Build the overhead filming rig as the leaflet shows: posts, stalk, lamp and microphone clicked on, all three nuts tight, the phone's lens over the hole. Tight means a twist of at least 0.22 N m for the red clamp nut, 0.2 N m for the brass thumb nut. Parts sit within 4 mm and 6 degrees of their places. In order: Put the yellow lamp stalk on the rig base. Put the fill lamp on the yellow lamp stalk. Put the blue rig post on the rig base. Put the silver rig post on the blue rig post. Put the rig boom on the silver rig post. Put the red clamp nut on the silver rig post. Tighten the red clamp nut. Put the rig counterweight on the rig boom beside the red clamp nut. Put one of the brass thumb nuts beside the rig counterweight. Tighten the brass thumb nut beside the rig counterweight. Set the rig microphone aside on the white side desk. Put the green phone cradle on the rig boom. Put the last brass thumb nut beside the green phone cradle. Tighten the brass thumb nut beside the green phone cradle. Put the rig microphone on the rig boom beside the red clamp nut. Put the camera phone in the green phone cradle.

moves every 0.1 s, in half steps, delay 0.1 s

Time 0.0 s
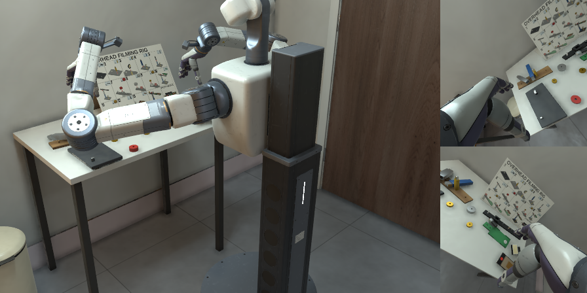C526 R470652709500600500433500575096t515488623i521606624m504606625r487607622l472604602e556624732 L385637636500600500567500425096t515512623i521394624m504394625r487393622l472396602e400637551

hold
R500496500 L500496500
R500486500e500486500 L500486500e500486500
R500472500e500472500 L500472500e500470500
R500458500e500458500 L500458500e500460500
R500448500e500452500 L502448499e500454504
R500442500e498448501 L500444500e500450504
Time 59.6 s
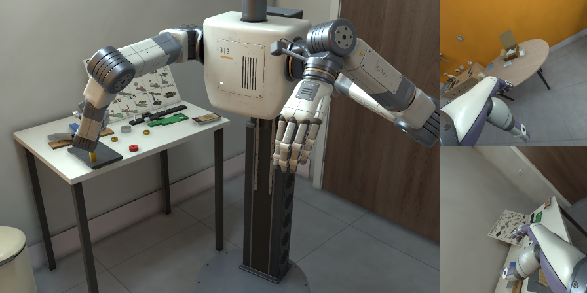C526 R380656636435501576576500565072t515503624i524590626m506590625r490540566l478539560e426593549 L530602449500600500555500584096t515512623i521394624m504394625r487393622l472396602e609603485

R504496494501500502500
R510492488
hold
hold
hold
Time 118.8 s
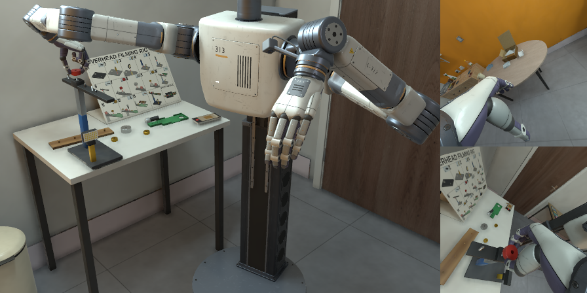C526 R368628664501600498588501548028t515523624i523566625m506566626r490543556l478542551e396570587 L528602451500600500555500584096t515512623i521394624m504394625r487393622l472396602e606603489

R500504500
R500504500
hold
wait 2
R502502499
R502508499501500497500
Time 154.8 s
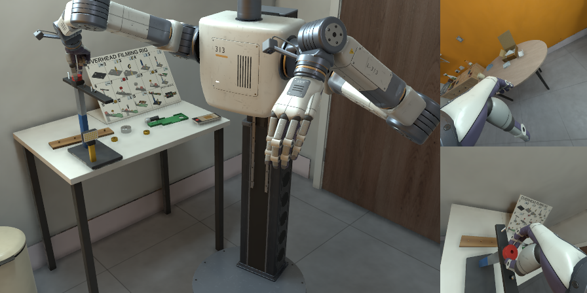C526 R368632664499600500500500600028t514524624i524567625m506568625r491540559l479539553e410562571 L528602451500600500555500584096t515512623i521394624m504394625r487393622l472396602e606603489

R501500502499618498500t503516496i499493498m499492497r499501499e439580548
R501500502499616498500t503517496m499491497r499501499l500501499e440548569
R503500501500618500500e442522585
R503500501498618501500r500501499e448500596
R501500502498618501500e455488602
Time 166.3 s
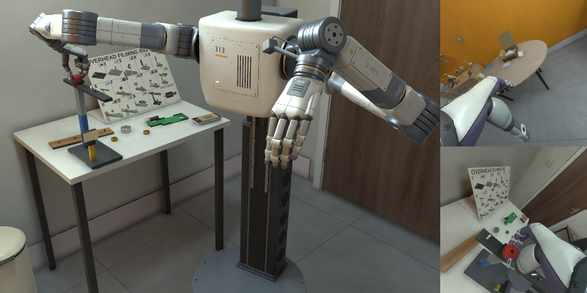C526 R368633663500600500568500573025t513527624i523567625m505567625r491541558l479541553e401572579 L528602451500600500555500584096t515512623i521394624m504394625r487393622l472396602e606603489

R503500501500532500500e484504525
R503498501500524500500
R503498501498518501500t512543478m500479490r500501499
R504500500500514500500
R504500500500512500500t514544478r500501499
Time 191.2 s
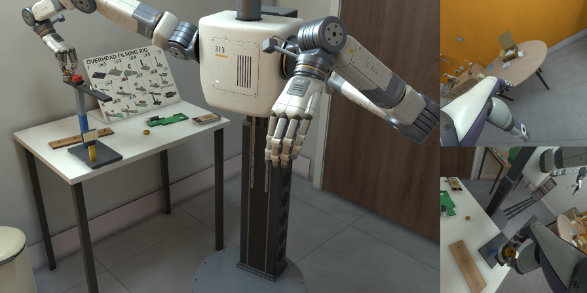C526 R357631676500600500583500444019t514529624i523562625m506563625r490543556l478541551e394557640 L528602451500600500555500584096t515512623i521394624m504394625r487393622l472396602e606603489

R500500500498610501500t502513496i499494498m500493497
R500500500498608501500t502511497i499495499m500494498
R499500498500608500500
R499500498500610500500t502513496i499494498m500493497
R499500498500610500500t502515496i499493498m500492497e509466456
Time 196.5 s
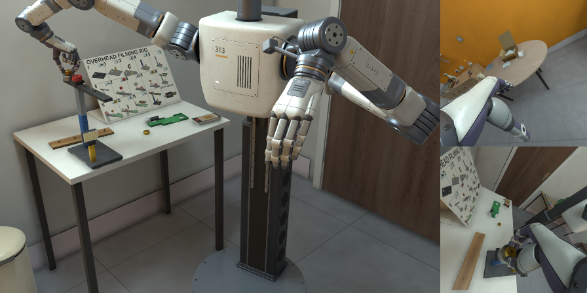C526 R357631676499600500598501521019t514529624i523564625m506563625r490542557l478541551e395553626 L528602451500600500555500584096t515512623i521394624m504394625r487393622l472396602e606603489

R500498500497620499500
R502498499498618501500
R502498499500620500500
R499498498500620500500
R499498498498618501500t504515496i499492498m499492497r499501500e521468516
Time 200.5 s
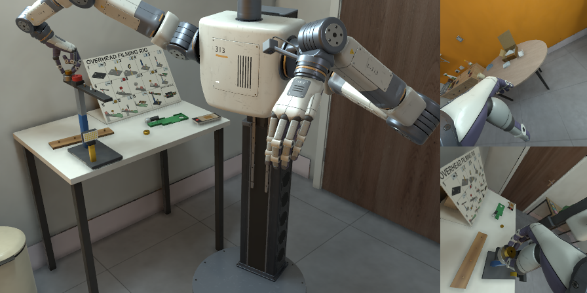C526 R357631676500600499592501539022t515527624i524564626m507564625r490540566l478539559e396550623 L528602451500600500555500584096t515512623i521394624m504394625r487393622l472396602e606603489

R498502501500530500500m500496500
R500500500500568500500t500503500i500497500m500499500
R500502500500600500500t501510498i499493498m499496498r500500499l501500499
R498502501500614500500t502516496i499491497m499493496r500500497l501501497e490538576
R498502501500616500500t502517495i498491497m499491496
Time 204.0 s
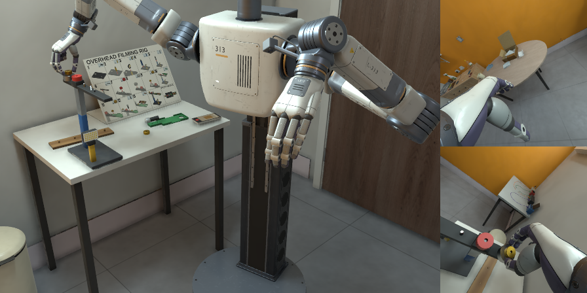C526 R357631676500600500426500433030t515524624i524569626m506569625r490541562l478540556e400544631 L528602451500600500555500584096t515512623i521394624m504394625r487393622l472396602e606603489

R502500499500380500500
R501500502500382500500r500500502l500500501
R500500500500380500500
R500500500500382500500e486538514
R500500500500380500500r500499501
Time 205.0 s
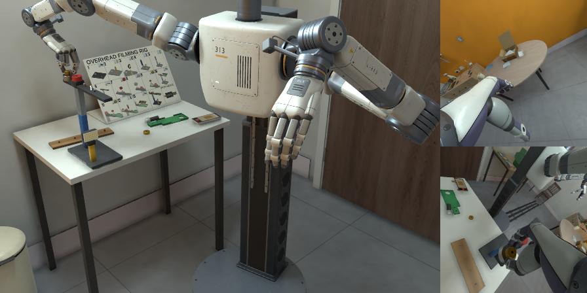C526 R357631676499600500595500468030t515524624i524569626m506569625r490540566l479539560e393558636 L528602451500600500555500584096t515512623i521394624m504394625r487393622l472396602e606603489

R502498499502386499500t500504500i500494500m500495500e521452424
R502500499502428499500t500499500i500494500m500495500
R502500499500474500500i500498500m500495500
R501500502500502500500i500499499m500494500
R498502501500514500500m500494500
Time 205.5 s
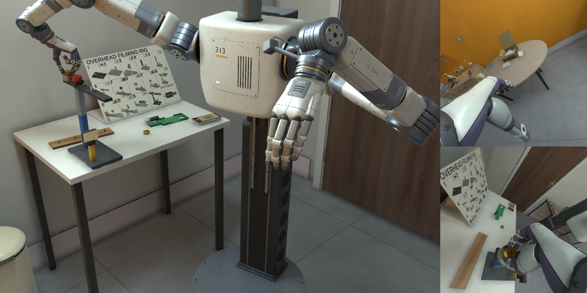C526 R357631676500600500592500539022t515525625i524563626m506562626r490540566l479539560e396550623 L529602451500600500555500584096t515512623i521394624m504394625r487393622l472396602e606603489

R498502501500548500500t500507499i499494499m500497499
R497502499501586502500t501512498i499492499m500496497r500500497l500500497
R498502501500610500500t502516496i499490498m499493496l501500497
R498502501498616501500t503517495m499492495e492532577
R498502501498618501500i498490496r500500497l501501497
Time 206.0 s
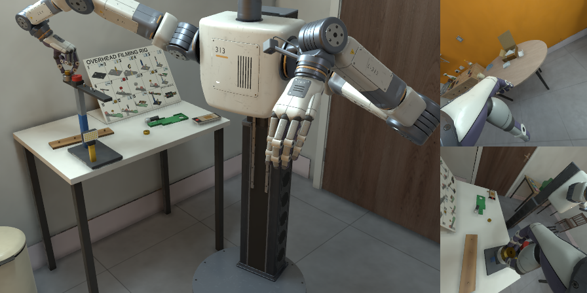C526 R357631676500600500599500490018t514527624i524561626m506561626r490540563l479539557e393557631 L528602451500600500555500584096t515512623i521394624m504394625r487393622l472396602e606603489

R500500500498618501500i498489496
R500500500500618500500m500491496r500500497
R500500500500620500500t505516496r500500497l500500498
R500500500500620500500e521460509
R501500502498620501500m499492497r499501497l500500498
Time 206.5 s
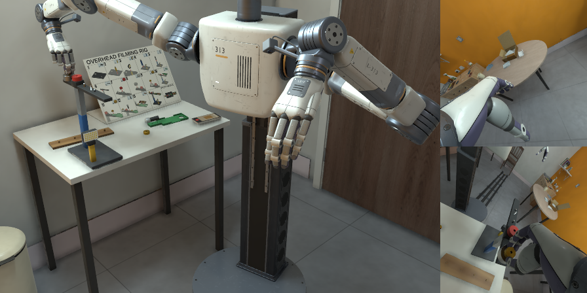C526 R357631675500600500545500411018t514528624i525561626m506560625r491540560l479540554e395557642 L528602451500600500555500584096t515512623i521394624m504394625r487393622l472396602e606603489

R501500502498620501500
R501500502500622500500
R500500500502620499500m500493497r500501499l500501499
R501500502502620499500
R501500502500620500500
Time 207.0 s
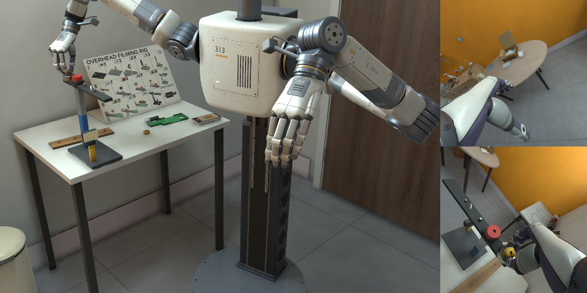C526 R356631676500600500447500415017t514527624i525561626m506560625r490541557l479540552e400546636 L528602451500600500555500584096t515512623i521394624m504394625r487393622l472396602e606603489

R501502502500620500500r500502499l500501499
R502500499502620499500
R502500499502612499500t503513497i498492498m500495498r500501500
R502500499502576499500t501504499i499497499m500498499r500499500
R502502499500536500500t500499500i500501500m500501500l500499501
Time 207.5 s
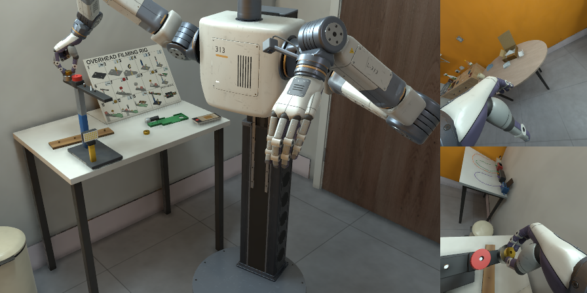C526 R356631676500600499400500500018t515527624i525561626m506560625r490543556l478542551e403541615 L528602451500600500555500584096t515512623i521394624m504394625r487393622l472396602e606603489

R502502499500514500500t500497500i500503500m500503500r500499500
R503502501500500500500t501495500i500505500m500505500
R500500500502458499500t501495500i500509500m500508500r500498503l500500503e498492541
R499500498502414499500t501499500i499506500m500507500r500499506l501499503
R500500500500386500500t501502500m500504500r500499505
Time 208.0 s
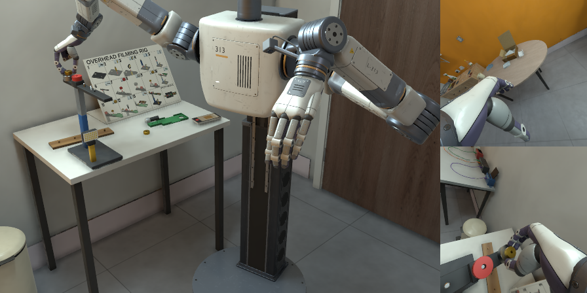C526 R357631676500600500400500507029t514522624i524566626m506566625r490541557l478541552e403541613 L528602451500600500555500584096t515512623i521394624m504394625r487393622l472396602e606603489

R501502504498380501500i499500500l501498503
R501502502498380501500t500502500r500500502l501499503
R502502499500380500500m500499500r500500502l501499503
R501500497500380500500r500500502l500500502
R502500499498380501500r500500502l500500502
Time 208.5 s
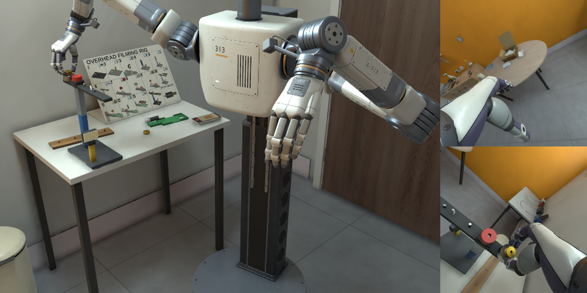C526 R357632676500600500441500419030t515524624i523570626m506570625r490540563l479539557e400546635 L528602451500600500555500584096t515512623i521394624m504394625r487393622l472396602e606603489

R501500502498382501500r500500502
R501500502500382500500r500500502
R500500500500382500500l500500501
R499500498500380500500
R500500500500382500500e490518478
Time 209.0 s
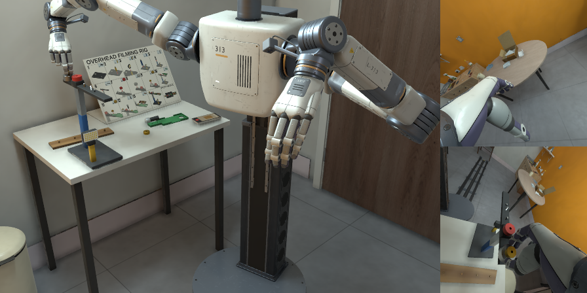C526 R357631676500600500541500409029t515524624i523569626m506569625r490540566l479539559e395557643 L528602451500600500555500584096t515512623i521394624m504394625r487393622l472396602e606603489

R503500501500380500500
R501498502500380500500
R500498500502382499500t500505500i500493500m500495500
R499500498502382499500e512460423
R502500499500388500500i500493499m500495500
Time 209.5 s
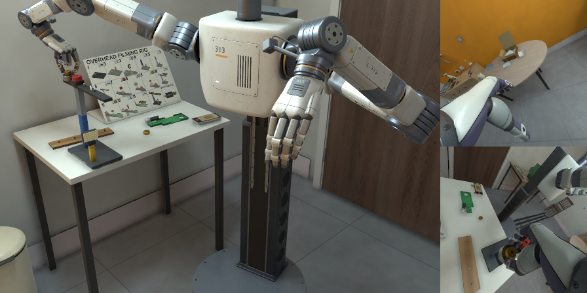C526 R357631676500600500599500488027t515525624i523568626m506568625r490540566l479539560e393557632 L528602451500600500555500584096t515512623i521394624m504394625r487393622l472396602e606603489

R502498499500428500500t500499500i500493499
R501498502500474500500t500506499i500496499m500497499
Rt500513496i499495498m500495497r500500497l501500497
R498502501t500512497i499497499m500497498
Rt500512497i499496499m500496499
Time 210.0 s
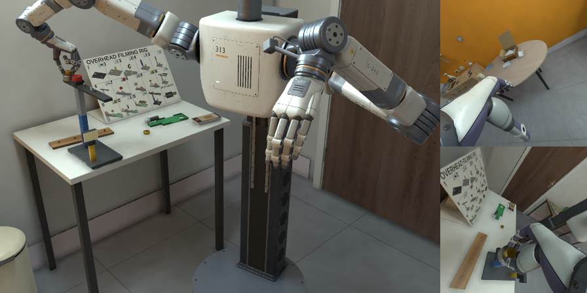C526 R357631676500600499592500539019t516528624i524562625m506563625r490540565l479539559e396551622 L528602451500600500555500584096t515512623i521394624m504394625r487393622l472396602e606603489

Ri499495499m500495499r500500497l501500497
Rm500495498
Rr500500497
Rr500500497l500500498
hold
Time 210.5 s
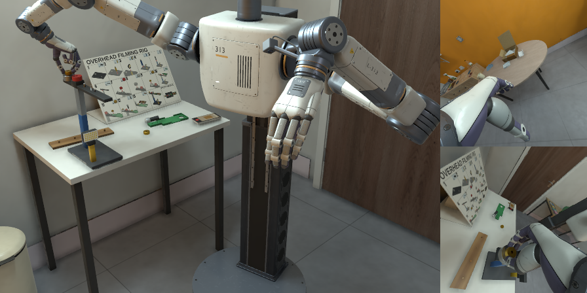C526 R357631676500600500592500539018t516529624i523562626m506563625r491540561l480539555e396551622 L528602451500600500555500584096t515512623i521394624m504394625r487393622l472396602e606603489

R501500497r499501497l500501498
hold
hold
R500500500500546500500t500514496i499494498m500495498r500501499l500501499
R502500499500592500500t500516495i499493498m500494498
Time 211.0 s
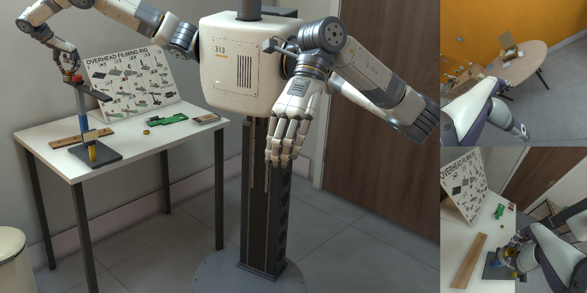C526 R357631676500600500593500537019t516529624i523562626m506563625r490541557l479540552e396551622 L528602451500600500555500584096t515512623i521394624m504394625r487393622l472396602e606603489

R500502500500616500500r500501499e484544578
R499502498500616500500t501516495m499493498r500501499l500501499
R501500497498616501500
R501500497498618501500
R499502498498618501500
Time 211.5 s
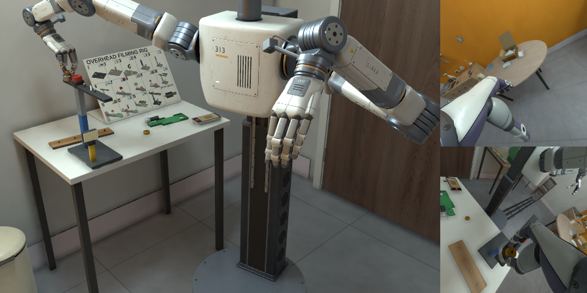C526 R357631676500600500582500443018t515529624i524562625m506563625r490542556l478542551e393559638 L528602451500600500555500584096t515512623i521394624m504394625r487393622l472396602e606603489

R499500496500618500500e517472523
R499500496500616500500
R497500497500618500500
R497500497500620500500
R497500497500620500500
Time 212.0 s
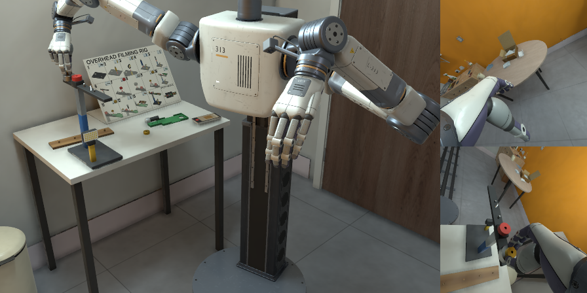C526 R357632676500600499494499400018t515529624i523561625m506563625r490542556l478542551e397553642 L529602451500600500555500584096t515512623i521394624m504394625r487393622l472396602e606603489

R497500499501618502500
R496500500502616499500
R496500500502616499500
R496500500502616499500
R498500501502616499500e517478408
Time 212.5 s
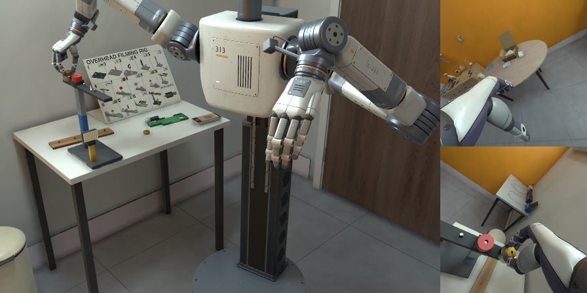C526 R357632676500600499412500453018t515529624i523561625m506563625r490542556l478542551e401543629 L529602451500600500555500584096t515512623i521394624m504394625r487393622l472396602e606603489

R498500501502610499500t501512497i499495498m500495498r500501500
R498500501500576500500t500504499i500498499m500498499
R498500501500534500500t500499500i500501500m500501500r500499500
R499500503500512500500t500497500i500503500m500503500r500499500
R499500503502498499500t501496500i500505500m500505500
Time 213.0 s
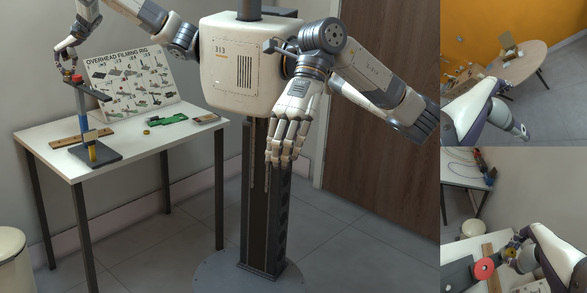C526 R357632676500600499401500517021t514527624i524562625m506564625r490542556l478542551e404541611 L528602451500600500555500584096t515512623i521394624m504394625r487393622l472396602e606603489

R500500500502458499500m500504500
R499500498500412500500
R500502500500386500500t500501500i500503500r500498502l500499501
R501502502498380501500t500501500r500499506l500498505
R503502501498378501500
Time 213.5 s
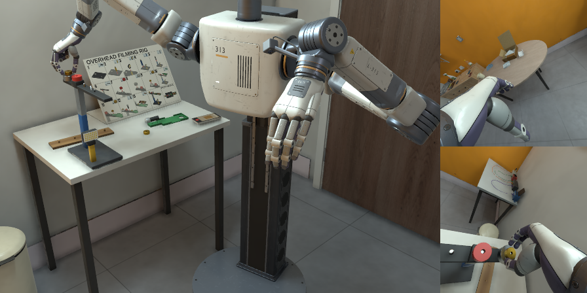C526 R356631676500600501408500460028t515524624i524568625m506568625r490541557l478541551e402541622 L528602451500600500555500584096t515512623i521394624m504394625r487393622l472396602e606603489

R502502499500378500500r500500504l500499503
R502500499500380500500r500500502l501500502
R501500497500380500500r500500502
R502500499500380500500l500500502
R501502502500380500500r500500502l500500502
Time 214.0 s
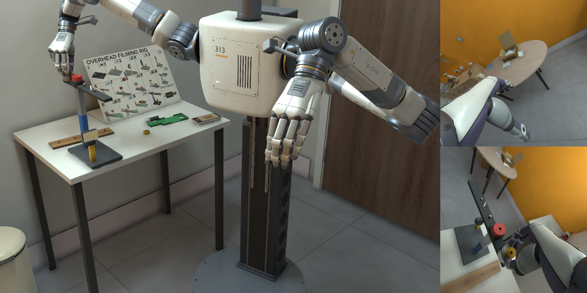C526 R357632675499600500489500401029t515525624i524569625m506568625r490540563l479540556e398550639 L528602451500600500555500584096t515512623i521394624m504394625r487393622l472396602e606603489

R501500502499380498500r500500502e487538516
R500500500499382498500l500500502
R500498500500382500500
R500500500500382500500
R500500500500380500500
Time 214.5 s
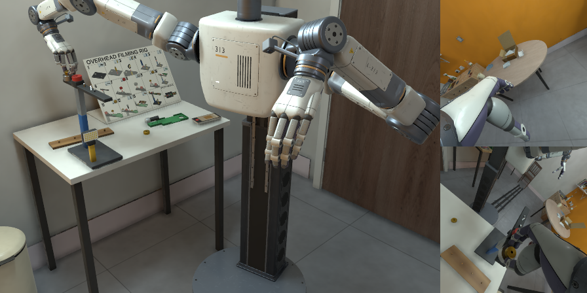C526 R357632676500600500580500440029t515525624i524569625m506568625r490540565l478539559e394559641 L528602451500600500555500584096t515512623i521394624m504394625r487393622l472396602e606603489

R500500500500380500500t500505500i500495500m501495500e502474431
R500500500500380500500
R500498500500388500500i500495500m500495500
R502498499502430499500t499499500i500495500
Rt500503499i500498499
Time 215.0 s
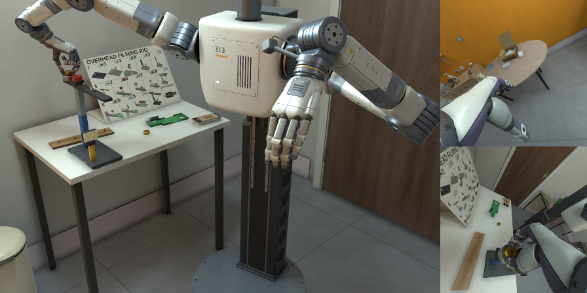C526 R357632676500600499594500535021t516528625i524565626m506564625r490540565l478539559e395553624 L528602451500600500555500584096t515512623i521394624m504394625r487393622l472396602e606603489

R499500503500502500500t500510497i499496498m500497498r500500498l501500499
R499502503500514500500t501514496i499495498m500495498r500500497l501500497
R501500502500548500500t501510498i499496499m500496499
R502500499501584502500t502511498i499495499m500496499r500500497e484534559
R500500500500610500500t502512497i499494498m500494498r499500497l501500498
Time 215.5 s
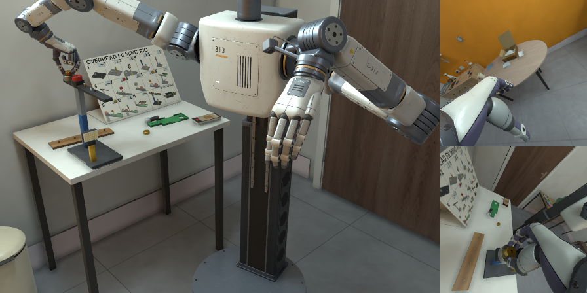C526 R357632676500600500598500519019t515529624i524564625m506563625r491540563l479540557e394553624 L528602451500600500555500584096t515512623i521394624m504394625r487393622l472396602e606603489

R501500502498618501500t503514496i499493498m500494497l501500498
R500500500498620501500t503516496i499492498m500493497r500500497l500500498
R502500499498620501500t503516495l500500498e509502559
R501500497499620498500r500501497l500500498
R502500499498620501500t503515495l500501498
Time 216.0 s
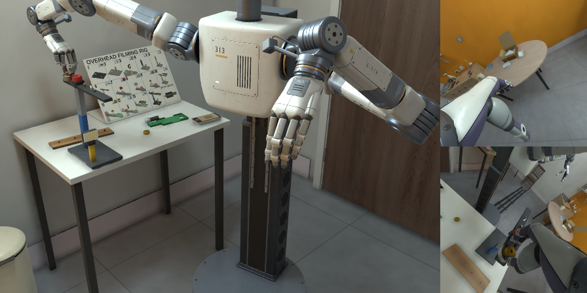C526 R357632676500600500570500428018t515530624i524564625m507562625r490540559l479540554e393560640 L528602451500600500555500584096t515512623i521394624m504394625r487393622l472396602e606603489

R500500500498620501500
R499500498498620501500e521456492
R499500498500620500500t504516495r500501499l500501499
R499500498500620500500
R499500498500620500500
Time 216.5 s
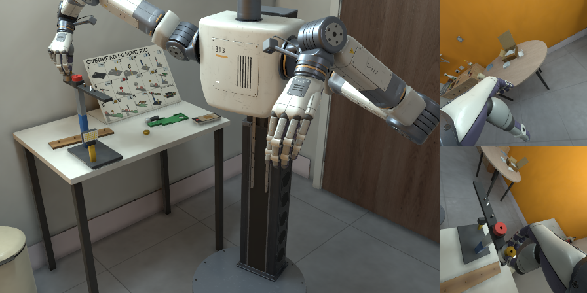C526 R357632676500600500475500403018t515529624i524563625m507562625r490542557l478541552e398551641 L528602451500600500555500584096t515512623i521394624m504394625r487393622l472396602e606603489

R499500498500620500500r499501499
R499500498500620500500
R499500498500622500500
R499500498500620500500
R499500498500612500500e516488405
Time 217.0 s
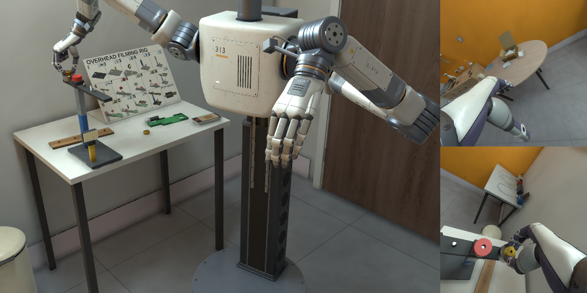C526 R357632676500600499404500471018t515529624i524563625m507562625r489542556l478541551e401542624 L529602451500600500555500584096t515512623i521394624m504394625r487393622l472396602e606603489

R499500498501574502500
R499500498501534502500
hold
hold
Rt505516495r500501500
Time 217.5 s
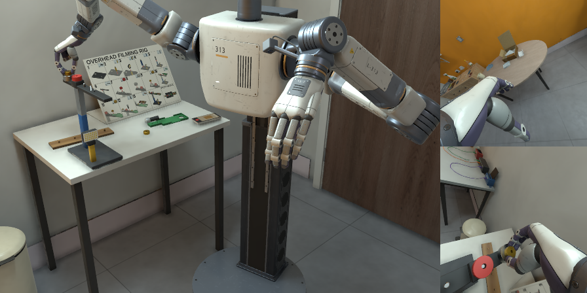C526 R357632676499600500401499514018t515529624i524563625m507562625r489542556l478541551e403541611 L528602451500600500555500584096t515512623i521394624m504394625r487393622l472396602e606603489

Rt502508498i499496499m500497499
R497500499500504500500t499500500i500499500m500499500r500499500
R497500499500506500500t500498500i500502500m500502500r500499500
R499500498500508500500t500496500i500504500m500504500
R499500498500484500500i500504500m500504500
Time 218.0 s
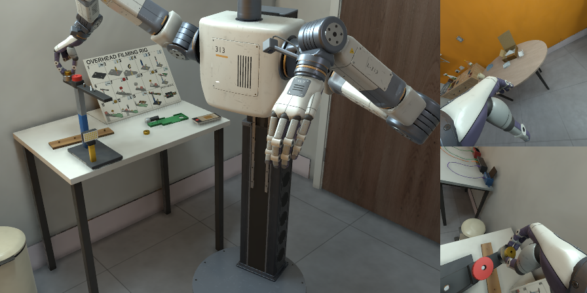C526 R357632676499600500401499517022t514527624i524564625m507563625r490542556l478541551e403541611 L528602451500600500555500584096t515512623i521394624m504394625r487393622l472396602e606603489

R500500500500440500500i500503500m500503500
R501500502500404500500t501500500i500502500m500503500r500500502l500500501
R501502504500388500500r500500504
R501502502500386500500r500499503l501498505
R502500499500388500500r500497504l500499503
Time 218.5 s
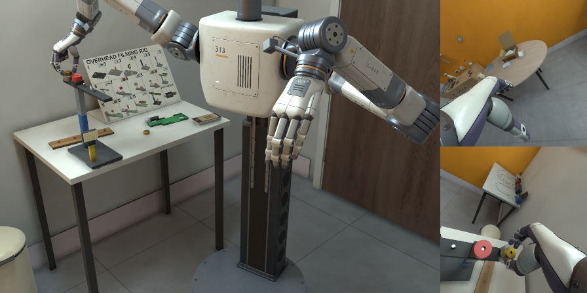C526 R357632676500600500411500455029t515525624i524569625m507568625r490542559l478541552e402542623 L528602451500600500555500584096t515512623i521394624m504394625r487393622l472396602e606603489

R501500497500388500500r500498504l500500503
R502500499500388500500t499500500m500501500l500500503
R501500502500388500500l501500502
R501500502500388500500r500500502
R500502500499392498500t500504500i500495500m500496500r500501503l501499502e488538530
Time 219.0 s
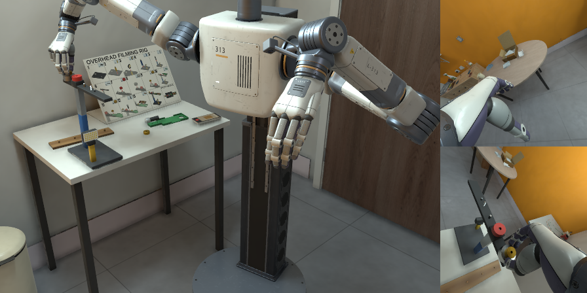C526 R357632676499600500488500401029t515525624i524569625m507569625r490540563l478540557e398551639 L528602451500600500555500584096t515512623i521394624m504394625r487393622l472396602e606603489

R499500498499390498500
R500500500500414500500t500504500i500495500m500496500
Rt500499500i500495500m500496500
R502500499500494500500i500499500m500496500
R502500499500506500500m500496500
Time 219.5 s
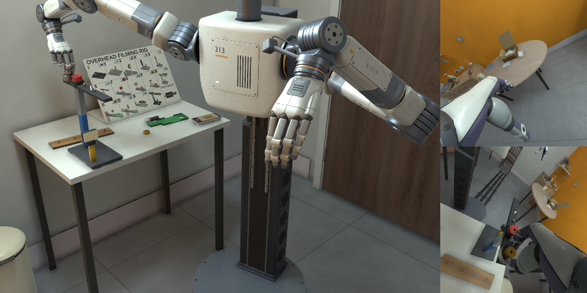C526 R357632676500600500552500415022t515526624i524563626m507564625r490540566l479539559e395558643 L528602451500600500555500584096t515512623i521394624m504394625r487393622l472396602e606603489

R500500500500528500500m500495500
R498500501500562500500t500505499i499497499m500499499
R498500501500588500500t501510498i499495499m499498499r500500498l500500498
R500500500500602500500t501510498i499495499m499497498r500500497
R500500500500606500500t502510498i499494499m499495498l501500497
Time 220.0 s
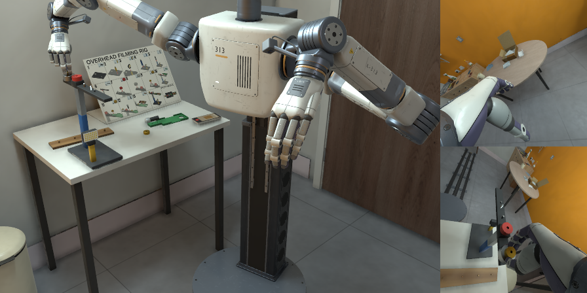C526 R357632676500600500509500400020t514527624i524562625m506562625r490540565l479539558e396555643 L528602451500600500555500584096t515512623i521394624m504394625r487393622l472396602e606603489

R500498500500606500500t503512497i499494498r500500497
R500500500500606500500t503513497i499493498m500494498r500500497l501501498
R500500500500606500500t503515496i499492497m500493497l500500498
R500498500500606500500t503517496r500500497l500500498e518462438
R500498500500606500500l500500498
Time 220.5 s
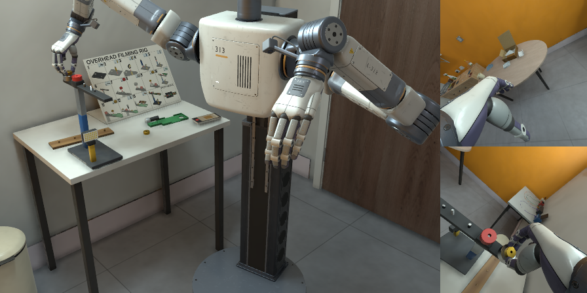C526 R357632676500600499426500433019t514527624i524561625m506562625r490540561l479540555e400545633 L528602451500600500555500584096t515512623i521394624m504394625r487393622l472396602e606603489

R499498498500606500500r500501497l500501498
R499500498502604499500i498491498l500501498
R499500498502586499500t502508498i499495499m500496499r500500499l500500499
R499500498502548499500t500499500i500499500m500499500r500499501l500499501
R497500499500520500500t500498500i500502500m500502500
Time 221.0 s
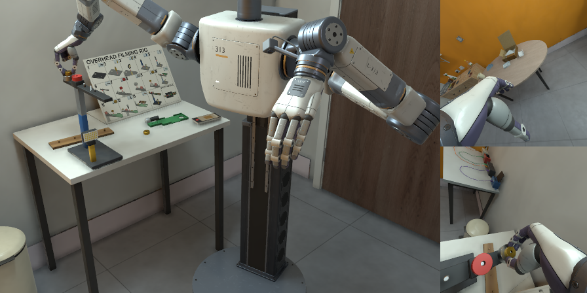C526 R357632676500600500401500510019t514528624i524562626m506562625r490541558l478540552e403541613 L528602451500600500555500584096t515512623i521394624m504394625r487393622l472396602e606603489

R498500501500508500500t500496500i500504500m500504500
R500500500500480500500t501497500i500505500m500504500r500500501
R499500498502432499500m500503500
R499500498500396500500t501500500i500503500m500503500r500500502l501500502e490502593
R501502502500382500500r500501503
